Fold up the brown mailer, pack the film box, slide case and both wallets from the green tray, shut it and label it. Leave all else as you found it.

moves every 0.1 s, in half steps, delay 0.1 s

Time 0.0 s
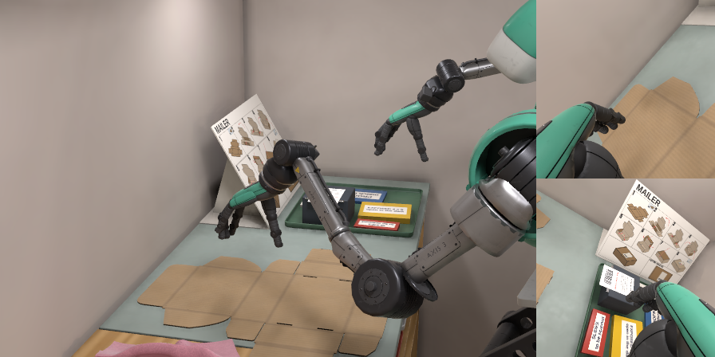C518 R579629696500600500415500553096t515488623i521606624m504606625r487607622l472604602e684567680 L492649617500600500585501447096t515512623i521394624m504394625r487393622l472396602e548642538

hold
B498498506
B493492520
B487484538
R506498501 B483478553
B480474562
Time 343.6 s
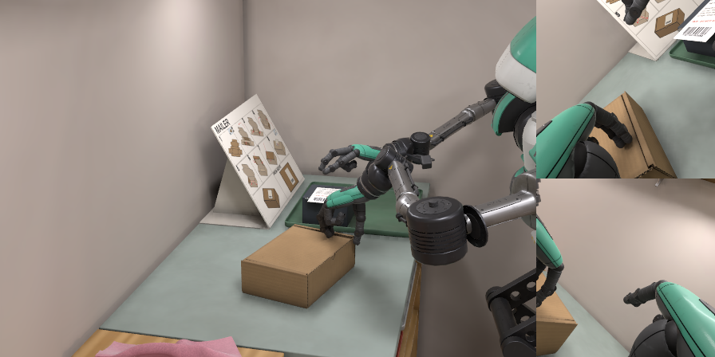C518 R542646692432570481432429482096t515488623i523601626m507607625r490540566l478539560e657608754 L540663652491599506586510451049t513492625i519429626m506428626r490460563l479461557e569622551

Li502502498
Li504498499
Li505496499
Li505495500
Li502495501
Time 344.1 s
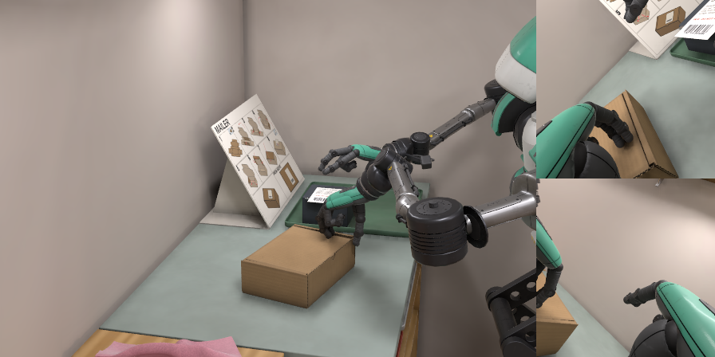C518 R542646691432570481432429481096t515488623i523601626m507607625r490540566l478539560e657608754 L539663652492600505587510451049t513492626i524428624m506428624r490460563l479461557e569622551

Li498497502m500501501
Li495501501
Li495504501m501502501
Li495505501
Li495505500
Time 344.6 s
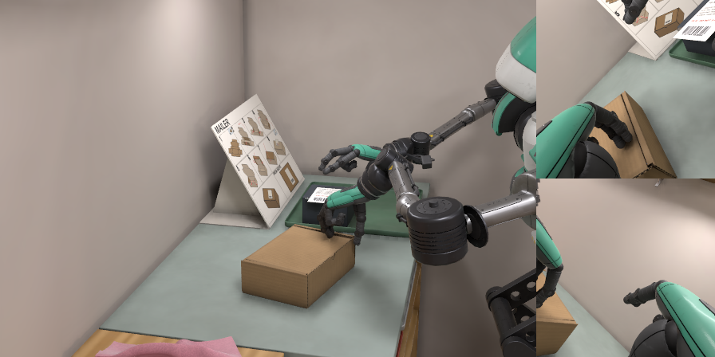C518 R543646691432570481432429482096t515488623i523601626m507607625r490540566l478539560e657608754 L540663652492599505586510450049t513492625i520427626m507430625r490460563l479461557e569622551

Li497505499m500499499
Li500503498
Li503500499
Li505498499
Li505498499
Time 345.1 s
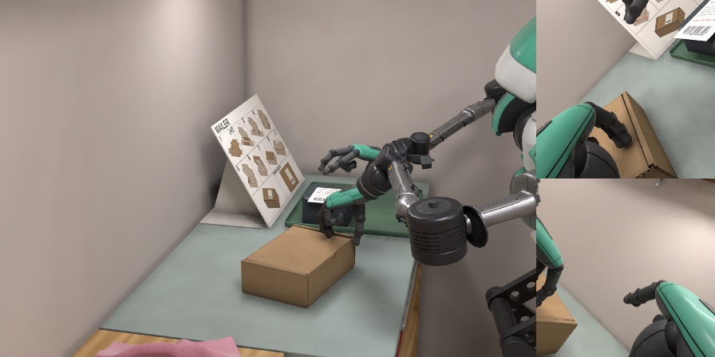C518 R542646691432571481432429482096t515488623i523601626m507607625r490540566l478539560e657608754 L539663652492599505586510451048t513492626i520429625m507429624r490460563l479461557e569622551

Li505498499
Li503498501m499500501
Li499499502
Li495502502m499499502
Li495503501
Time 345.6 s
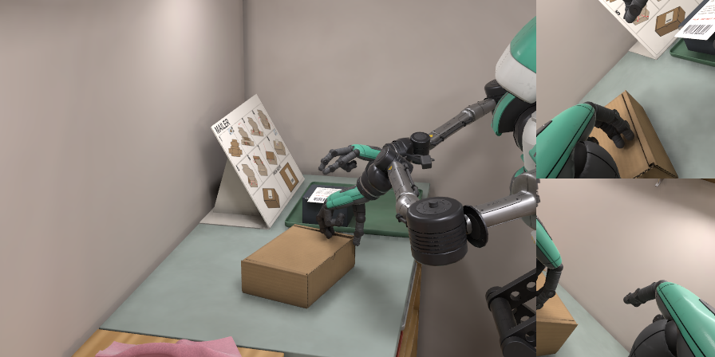C518 R542646691432570481432429482096t515488623i523601626m507607625r490540566l478539560e657608754 L540663652492600505586510451050t513492626i524427625m506428625r490460563l479461557e569622551

Li495503501m500499501
Li495503500m502500499
Li496503499m502500498
Li498499498m501500499
Li501495499
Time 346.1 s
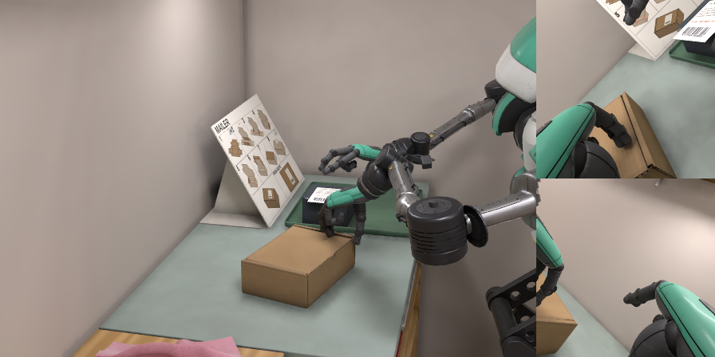C518 R542646691432570481432429482096t515488623i523601626m507607625r490540566l478539560e657608754 L540663652492599506586510450048t513492626i518429626m507428624r490460563l479461557e569622551

Li504495499
Li506495499m500501500
Li506495500m499503500
Li502500501m499504500
Li498503501m498505501
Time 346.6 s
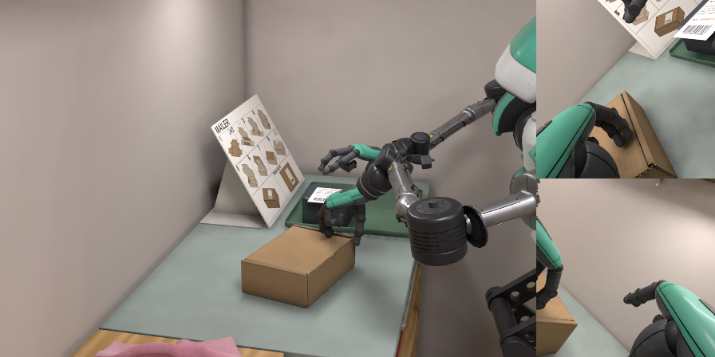C518 R542646691432570481432429482096t515488623i523601626m507607625r490540566l478539560e657608754 L540663652492600505586510451052t513492625i525423624m507428624r490460563l479461557e569622551

Li496504501
Li494508501
Li495509500m501501500
Li496509499m502498499
Li499508498
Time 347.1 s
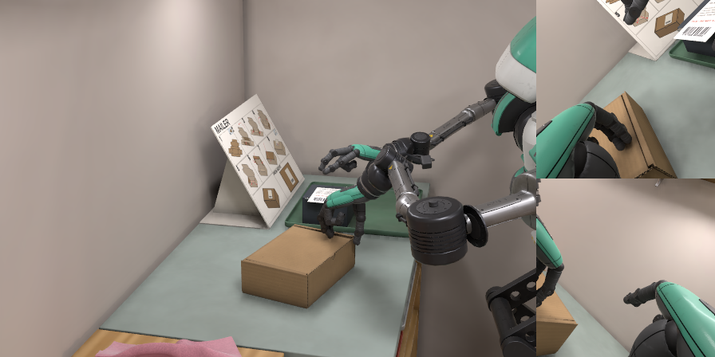C518 R542646691432570481432429482096t515488623i523601626m507607625r490540566l478539560e657608754 L540663652491599505586510450047t513492625i518429626m506432625r490460563l479461557e569622551

Li501505498
Li504501498
Li505498499
Li505495500
Li505492501m499500501
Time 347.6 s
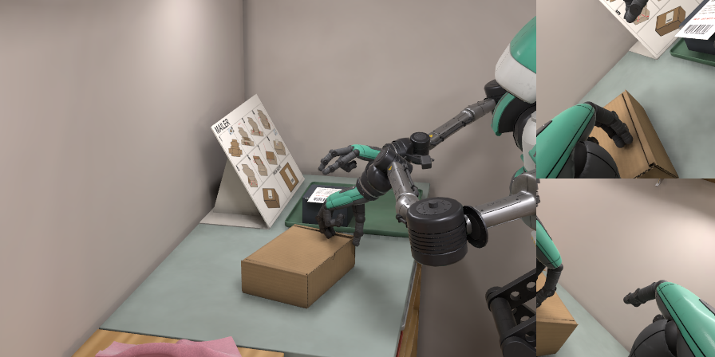C518 R542646691432571481432429481096t515488623i523601626m507607625r490540566l478539560e657608754 L539664652492600505587510451048t513492626i522430624m507428624r490460563l479461557e569622551

Li502493502
Li497497502m498500502
Li494502501m499501502
Li494504501
Li495507500m501502500
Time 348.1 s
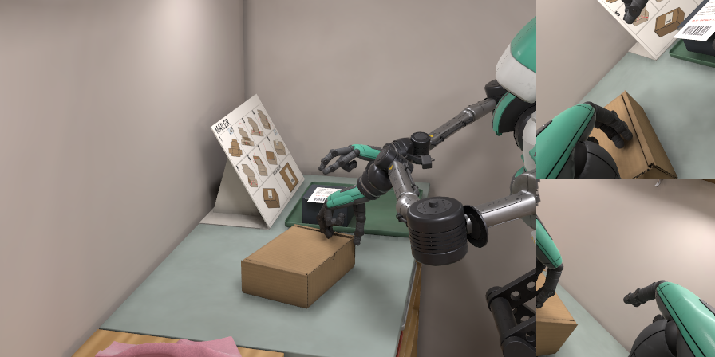C518 R543646691432570481432429482096t515488623i523601626m507607625r490540566l478539560e657608754 L540663652491599505586510451050t513492625i521425626m505428626r490460563l479461557e569622551

Li497508499m503501499
Li499507498m503500497
Li502504498m501499498
Li504501499m500499500
Li505500498
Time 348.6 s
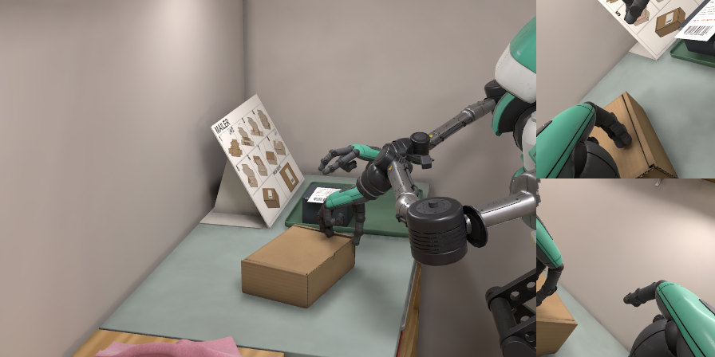C518 R542646691432571481432429482096t515488623i523601626m507607625r490540566l478539560e657608754 L539663652491599505586510451048t513492625i519429625m507429623r490460563l479461557e569622551

Li505499499
Li504499500
Li500498502m499500501
Li496499502m499500502
Li495501502
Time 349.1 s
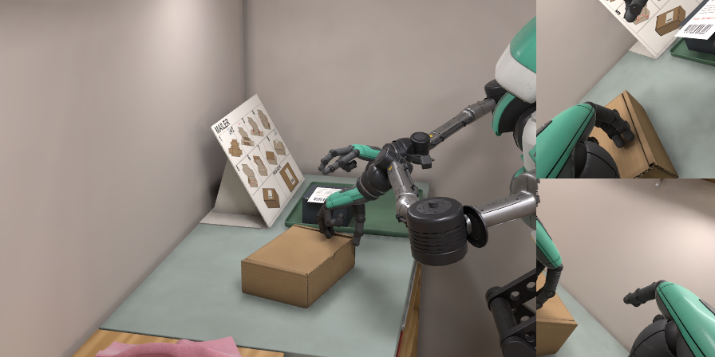C518 R542646691432570481432429481096t515488623i523601626m507607625r490540566l478539560e657608754 L540663652492600505586510451049t513492626i524428625m506428625r490460563l479461557e569622551

Li495500501m500500501
Li495499501m501501500
Li496498500m502500499
Li498496499m502500498
Li501494499m501500499
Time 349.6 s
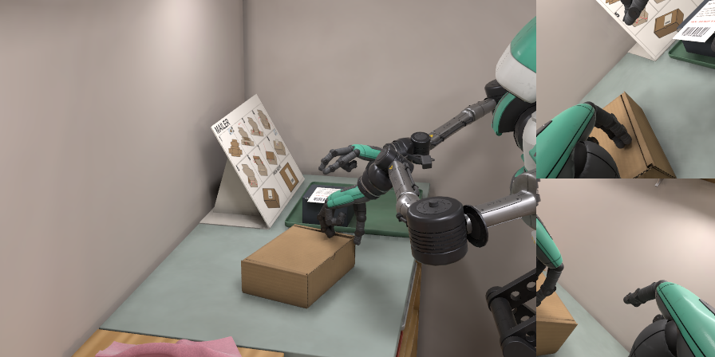C518 R543646691432570481432429482096t515488623i523601626m507607625r490540566l478539560e657608754 L540663652492599506586510450049t513492626i518429626m507429625r490460563l479461557e569622551

Ri499504499m499493501 Li504493499
Ri496504498m498467495 Li506494499m500501500
Ri494503498m499444473 Li506495500m499501500
Ri493502499m500450456 Li503500501m498502501
Rm504474461 Li498504501
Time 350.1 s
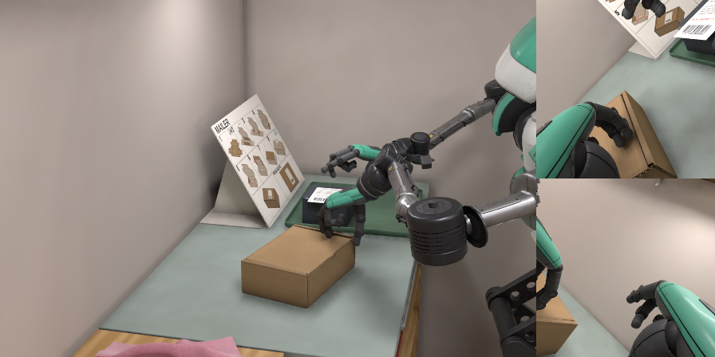C518 R542646691432570481432429482078t515488623i518605624m502558608r490540566l478539560e657608754 L540664652492600505586510451052t513492626i525422624m507428624r490460563l479461557e569622551

Ri498500500 Li494507501m498501502
Rm500498493 Li494508501m499501502
Rm500500495 Li495508500m500500501
Rt500502501i500492502 L501504496i497509499m502499500
Rt500508502i500487502 L501484496i499508498m503497498
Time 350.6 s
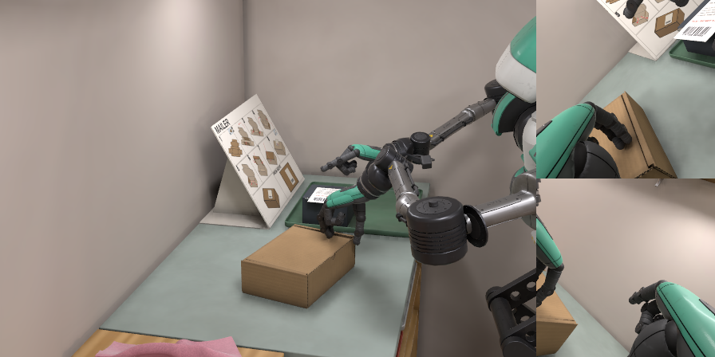C518 R542646691432570481432429482071t515488623i515605624m506543575r490540566l478539560e657608754 L540663652491599505586510451048t513492625i519429626m505430626r490460563l479461557e569621551

Rt500512501i500484501 L499462492498502498500i502504498m504497497
Rt500513501i500488500 L479448475495514495500i503497499m500499499
R500498500500502500500i500490500 L460454456491528491500i502493501m497501501
R489496506500516500500i500488500 L445458444490536488500i501494501e510464457
R480494511500530500500t500503498i500489500 L444458441490538486500i500496501m498502501
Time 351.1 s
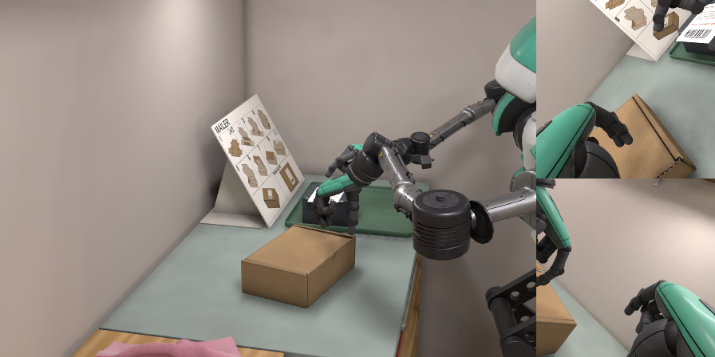C518 R542645692431570482432429483045t515504626i515584626m506544574r490540566l478539560e657608754 L535654646497600501580503440048t513492626i521430625m506427625r490460563l479461557e570617547

R475494517502538498500t500507499i500489500 L443458443490538486500
R475492517502542498500t500510500i500495500 L445460444490538488500m499501500
R473492516502542500500t500511500i500494500 L447468444493538491500m499500500
R478494515500542500500t500511500i500495500e441540491 L447476444495538495500
R492500515500540500500t500510500e445536486 L448486442496540497500
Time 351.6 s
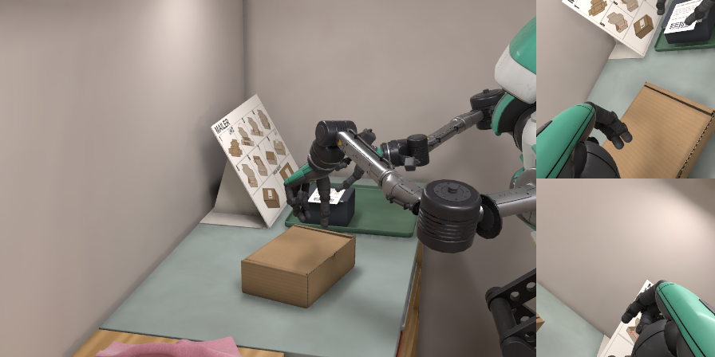C518 R536644697430571506429429506027t515515625i515571626m506544574r490540566l478539560e648616754 L521645631506600493556491417049t513492626i521428625m504429625r490460563l479461557e571611541

R511506510502540500500t500502500i500495499 L450490442498542500500
R523514507502542500500t501514497i502483495m500500498r500500498l501501498 L449494444500542500500
R527516506500542500500t500504500i499500500m501500500r500500501l501500500 L449494444500542500500
R527518508500542500500t500508498i500496499m501500500r500501500l501500500 L449494444500540500500
R527518508500542500500t500498501i499509502m500500501r500500501l500500501 L453494447500538500500
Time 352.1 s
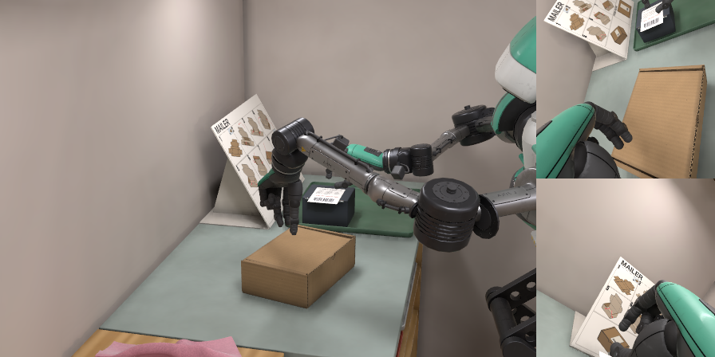C518 R539646700436571529436430530010t516528624i516561624m507544573r490540566l479539559e636626750 L508643616503599490523490403049t513492626i521428625m504429625r490460563l479461557e571611543

R525522506502540500500t500498501 L469494465500524502500
R526532500502538500500e453546463 L488498486500510502500
R526560486500534500500e456552457
R526582475500528500500
R517564480500518500500
